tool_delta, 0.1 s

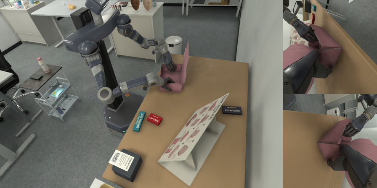R 97 885 855, 59 78 -19, 14 14 98, 10, tips 16 51 122, 21 77 125, 4 75 125, -13 73 122, -27 86 110. L 147 886 1114, 61 79 -4, 23 -12 97, 14, tips 16 -48 121, 21 -78 126, 4 -76 125, -13 -74 121, -28 -74 109. Base. Camera 1694, -10 72 69, 99 13 0

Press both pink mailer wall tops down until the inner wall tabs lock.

R508495511502498499490t500501500i500495500m500496499r500498500l499504499 L505504512498497502496t500500500i500506500m500502500r500501500l500500500 B500500500
